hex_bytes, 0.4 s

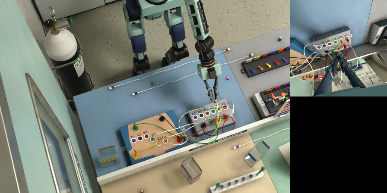R 285 1829 765, 22 78 -59, 95 -3 31, 10. Base. Camera 2838, -2 92 39, 100 2 0

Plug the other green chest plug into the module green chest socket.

9967E29DA81A7B5786FFF800800800
